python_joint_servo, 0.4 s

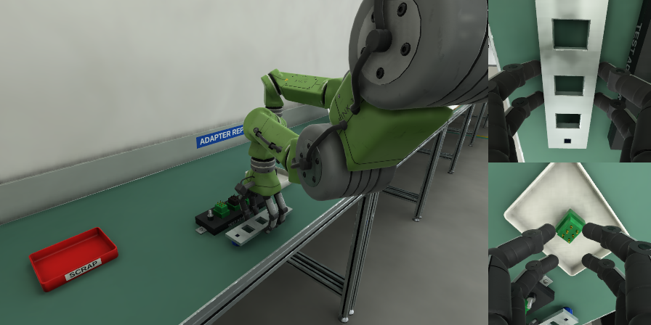R joints 5 21 20 50 144 111 -92, 585 -245 86, 0 0 -100, -63 -77 0, 26, tips 18 -21 147, 18 21 147, -18 21 147, -18 -21 146. L joints -31 -5 29 65 145 108 -4, 418 -1 27, 0 0 -100, 100 0 0, 52, tips 18 34 146, 18 -34 147, -18 -34 146, -18 34 146. Torso joints 842. Base. Camera 13 479 459, 64 -66 -39, -72 -70 0
right.servo_j([0.094, 0.367, 0.352, 0.874, 2.516, 1.936, -1.608])
right.gripper.move(0.026)
right.move_thumb(0.018, -0.021, 0.147)
right.move_index(0.018, 0.021, 0.147)
right.move_middle(-0.018, 0.021, 0.147)
right.move_ring(-0.018, -0.021, 0.146)
left.servo_j([-0.534, -0.090, 0.507, 1.136, 2.537, 1.887, -0.074])
left.gripper.move(0.052)
left.move_thumb(0.018, 0.034, 0.146)
left.move_index(0.018, -0.034, 0.147)
left.move_middle(-0.018, -0.034, 0.146)
left.move_ring(-0.018, 0.034, 0.146)
torso.move(0.842)
base.move(0.000, 0.000, 0.000)

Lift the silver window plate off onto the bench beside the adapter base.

right.servo_j([0.094, 0.368, 0.351, 0.872, 2.516, 1.935, -1.608])
right.move_thumb(0.018, -0.021, 0.146)
right.move_ring(-0.018, -0.021, 0.147)
left.servo_j([-0.534, -0.086, 0.502, 1.132, 2.541, 1.880, -0.070])
left.gripper.move(0.065)
left.move_thumb(0.018, 0.040, 0.146)
left.move_index(0.018, -0.041, 0.147)
left.move_middle(-0.018, -0.040, 0.146)
left.move_ring(-0.018, 0.040, 0.146)
